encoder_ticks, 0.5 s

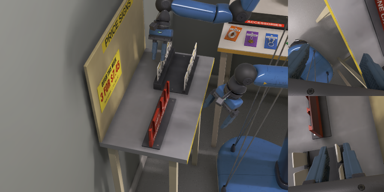R joints -3 15 91 32 -95 111, 548 -74 164, 11 53 -84, 98 -21 0, 28. L joints 5 -32 132 3 -78 -144, 322 225 130, 38 -2 -93, 60 -76 26, 94. Torso joints 831. Base. Camera 466 1259 1246, 8 -71 -70, -100 -7 -5
2014,2214,3079,2411,968,3312,28,2102,1683,3551,2080,1161,406,94,831,0,0,2048

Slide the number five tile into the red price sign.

2010,2210,3055,2409,996,3300,15,2103,1683,3551,2080,1161,405,94,831,0,0,2048
